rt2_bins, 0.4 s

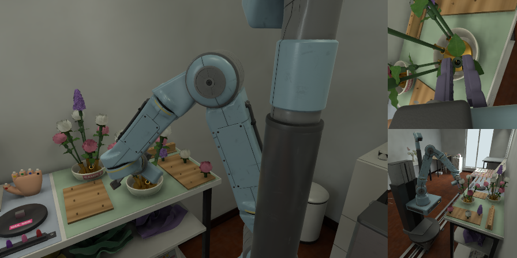R 475 108 148, 58 -62 -53, -81 -42 -41, 13. Base. Camera -179 392 534, 76 -55 -35, -59 -81 0

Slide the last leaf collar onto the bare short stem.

0 136 126 113 128 128 128 255 128 128 128
